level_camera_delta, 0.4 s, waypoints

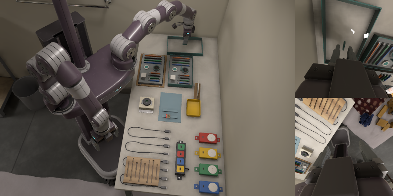R -188 1094 476, 0 100 0, -75 0 -67, 94. L 253 1258 1276, 0 100 0, -7 0 -100, 26. Base. Camera 2146, 0 84 54, 100 0 0

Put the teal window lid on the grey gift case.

R500500500500500500500 L502525500500500500501
